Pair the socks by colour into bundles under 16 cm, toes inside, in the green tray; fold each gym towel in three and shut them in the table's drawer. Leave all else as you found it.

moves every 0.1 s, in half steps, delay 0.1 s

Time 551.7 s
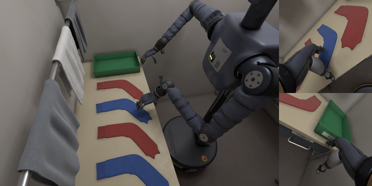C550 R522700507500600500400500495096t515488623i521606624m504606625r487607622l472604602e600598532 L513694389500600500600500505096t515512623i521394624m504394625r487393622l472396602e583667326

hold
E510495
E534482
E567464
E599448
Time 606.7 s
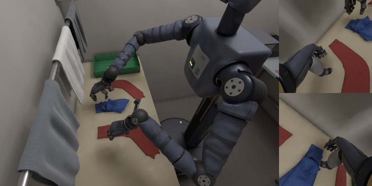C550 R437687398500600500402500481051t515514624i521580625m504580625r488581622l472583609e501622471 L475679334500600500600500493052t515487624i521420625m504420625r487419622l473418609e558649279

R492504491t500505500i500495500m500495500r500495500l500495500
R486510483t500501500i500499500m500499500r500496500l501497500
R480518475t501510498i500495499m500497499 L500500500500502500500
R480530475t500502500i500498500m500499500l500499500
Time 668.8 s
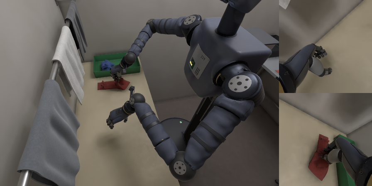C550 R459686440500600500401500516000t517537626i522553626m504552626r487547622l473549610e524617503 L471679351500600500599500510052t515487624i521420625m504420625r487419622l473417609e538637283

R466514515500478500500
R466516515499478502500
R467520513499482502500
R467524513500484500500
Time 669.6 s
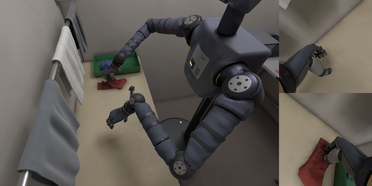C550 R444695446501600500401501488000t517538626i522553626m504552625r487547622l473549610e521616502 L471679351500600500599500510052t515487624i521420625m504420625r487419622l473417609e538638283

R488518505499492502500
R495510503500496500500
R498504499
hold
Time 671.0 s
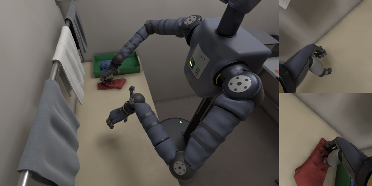C550 R441699446500600500402500481023t515528624i521566625m504566625r487565622l472565610e520618500 L471679351500600500599500510052t515487624i521420625m504420625r487419622l473417609e538638283

Rt500501500i500499500l500501500
hold
Rt500503500i500499500r500496500l500495500
Rt500508498i500497499m500498499
Rt501511497i500495498m500497499r500496500
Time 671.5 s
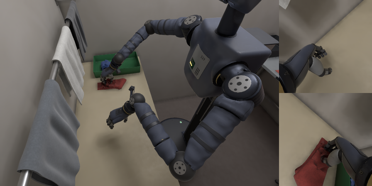C550 R441699446500600500402500481020t515530624i521565625m504565625r487563622l472564609e520618500 L471679351500600500599500510052t515487624i521420625m504420625r487419622l473417609e538638283

Rt500507498i500496499
Rt500501500i500499500m500499500
Rt500498501
Rt500497502i500501501r500499500l500499500
R500498500t500496501i500502501m500501501r500500499l500500501
R500494500t500492501i500505501m500505501r500505500l500505501
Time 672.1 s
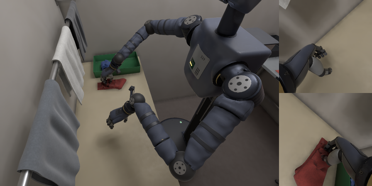C550 R441699446500600500402500481012t516536623i521562625m504563624r487560622l472562609e520618500 L471679351500600500599500510052t515487624i521420625m504420625r487419622l473417609e538638283

R500486500t499488501i500509501m500508501r500510500l500510500
R500476500t499488501i500510500m500509500r500512500l501509500
R502468501r500509500l500509499
R502462501t500496500i500503500l500505500
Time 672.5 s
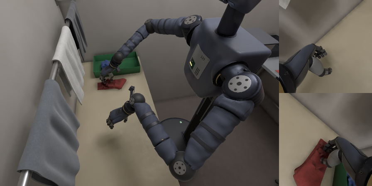C550 R441695446500600500402500481033t515523624i521572625m504572625r487571622l473572610e520616501 L471679351500600500599500510052t515487624i521420625m504420625r487419622l473417609e538638283

R494460498
R485462496
R477470493e484484491
R467480491
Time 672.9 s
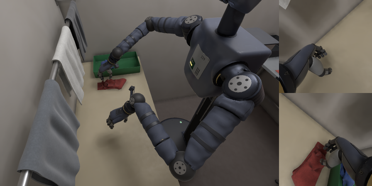C550 R439687446500600500402500481037t515521624i521573626m504573625r487574622l472576609e520613502 L471679351500600500599500510052t515487624i521420625m504420625r487419622l473417609e538638283

R463490491
R461500491
R462506493
R469512493
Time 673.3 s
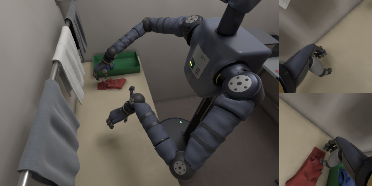C550 R431686444501600500402500481037t515521624i521573626m504573625r487574622l472576609e515612497 L471679351500600500599500510052t515487624i521420625m504420625r487419622l473417609e538637283

R476512495
R485510496
R492506498
hold
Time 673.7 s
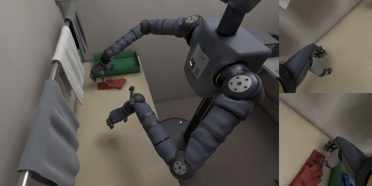C550 R426688443500600500402500481037t515521624i521573626m504573625r487574622l472576609e511614493 L471679351500600500599500510052t515487624i521420625m504420625r487419622l473417609e538637283

hold
R498504499t500502500i500497500m500497500r500497500l500498500
R494512498t501506499i500496499m500499500
R493524496t500502500i500498500m500498500l500498500
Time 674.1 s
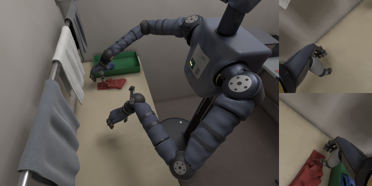C550 R425689443500600500402500481035t515522624i521572626m504572625r487572622l472574609e511615492 L471679351500600500599500510052t515487624i521420625m504420625r487419622l473417609e538637283

R491536495t501506499i500497499
R495542496t500498500i500501500m500501500
R499540498i500501500m500499500
R500528500
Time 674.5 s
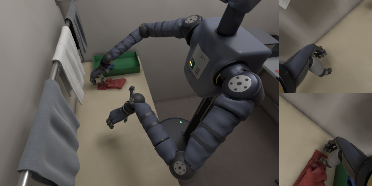C550 R424697442500600500402500481031t515525624i521570625m504572625r487571622l472573610e510618489 L471679351500600500599500510052t515487624i521420625m504420625r487419622l473417609e538637283

R502518501m500499500
R501512502
R500510500
R500510500e495498496
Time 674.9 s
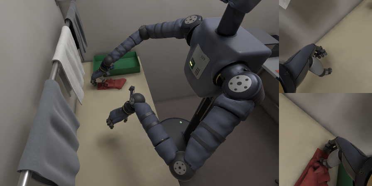C550 R424701442500600500402500481032t515523624i521571625m504570625r487571622l472573610e510621487 L471679351500600500599500510052t515487624i521420625m504420625r487419622l473417609e538637283

R500510500
R500508500
R501508498
R500506500
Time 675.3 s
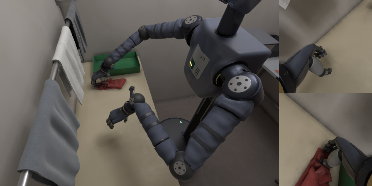C550 R424703442500600500402500481032t515523624i521571625m504570625r487571622l472573610e509621486 L471679351500600500599500510052t515487624i521420625m504420625r487419622l473417609e537638283

R500502500
Rt500500501
hold
Rt500503500i500497500m500496500r500496500l500496500
R502502501t500505500i500496500r500495500
R504502501t500505500i500496500m500495500r500495500l500495500
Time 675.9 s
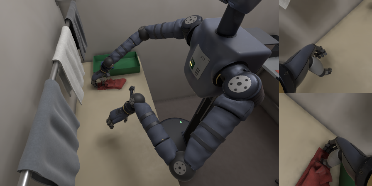C550 R424703442500600500402500481029t515524624i521569625m504568625r487569622l472571610e509621486 L471679351500600500599500510052t515487624i521420625m504420625r487419622l473417609e538638283

R504502501t500505500i500496500m500495500r500495500l500495500
R504502501t500505500i500496500m500495500r500495500l500494500
R504502501t500505500i500496500m500495500r500495500l500494500
R504502501t500505500i500496500m500495500r500495500l500494500
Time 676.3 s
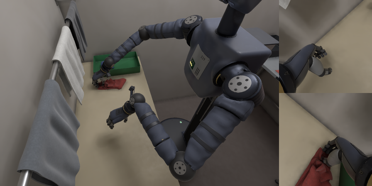C550 R425703442500600500402500481019t515530625i521564625m504562625r487562622l472564610e510621487 L471679351500600500599500510052t515487624i521420625m504420625r487419622l473417609e538638283

R506502502t500505500i500496500m500495500r500495500l500494500
R506502502t500506500i500495500m500495500r500495500l500494500
R504504501t500506500i500495500m500495500r500494500l501494500
R504504501t500506500i500495500m500495500r500494500l501494500
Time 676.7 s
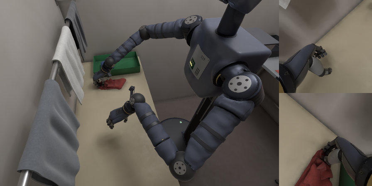C550 R426703442500600500402500481007t515535625i521558625m504556625r487556622l472556610e510621488 L471679351500600500599500510052t515487624i521420625m504420625r487419622l473417609e538638283

R504504501t500507500i500495500m500495500r500494500l500494499
R504504501t500508500i500494500m500494500r500494500l500495499
Rt500509499i500494499m500494499
Rt501504498i500492498
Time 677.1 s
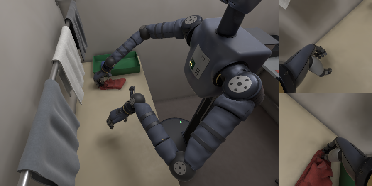C550 R427703442500600500402500481000t514539626i521554627m504552627r487548622l472549609e511621488 L471679351500600500599500510052t515487624i521420625m504420625r487419622l473417609e538638283

Rt501514496i499492498m500494498
Rt503529489i498485494m501490495
Rt505541481i497480490m501488493
Rt505543478i497477489m502487492
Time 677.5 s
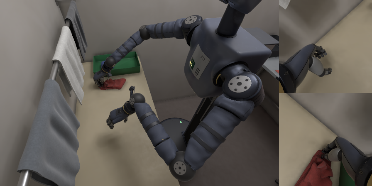C550 R427703442500600500402500481000t515540626i522552626m503550627r487547622l472549609e511621488 L471679351500600500599500510052t515487624i521420625m504420625r487419622l473417609e538638283

Rm503487493
R501500502t506541479
R503496503
R506486502
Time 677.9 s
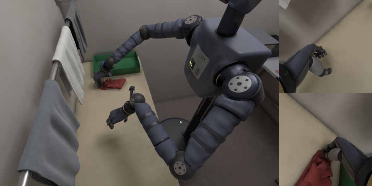C550 R427703443500600500402500481000t514543625i522552626m502550626r487547622l472549609e511621488 L471679351500600500599500510052t515487624i521420625m504420625r487419622l473417609e538638283

R508474500
R510464501
R516462503
R520462504
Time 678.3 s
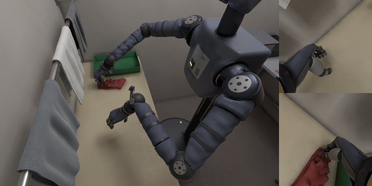C550 R429697443500600500402500481000t514544625i522552626m502550626r487547622l472549609e512619492 L471679351500600500599500510052t515487624i521420625m504420625r487419622l473417609e537638283

R524464505
R527468506
R531474507
R536478506
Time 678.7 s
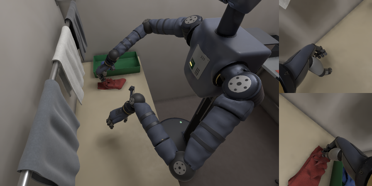C550 R435690444500600500402500481000t514544625i522552626m502550626r487547622l472549609e516615498 L471679351500600500599500510052t515487624i521420625m504420625r487419622l473417609e537638283

R538480507
R535484508
R532488505e517484520
R524494505
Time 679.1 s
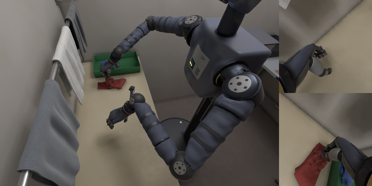C550 R443686446500600500402500481000t514544625i522552626m502550626r487547622l472549609e521613503 L471679351500600500599500510052t515487624i521420625m504420625r487419622l473417609e538638283

R514496502
R508498500
hold
R500500500
